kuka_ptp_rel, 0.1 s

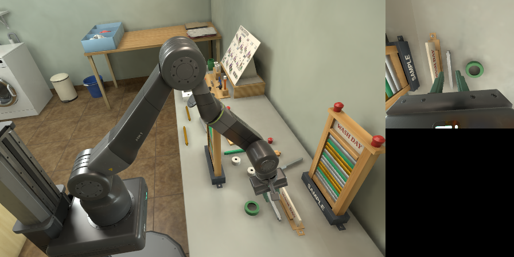R joints -3 53 86 -1 26 -86, 634 -34 94, 26 1 -97, -97 -1 -26, 28. Torso joints 532. Base. Camera 357 -487 814, 4 78 -62, 99 -12 -9

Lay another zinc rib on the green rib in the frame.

PTP_REL {A1 0.00, A2 2.14, A3 -1.00, A4 -0.04, A5 -1.15, A6 0.04}
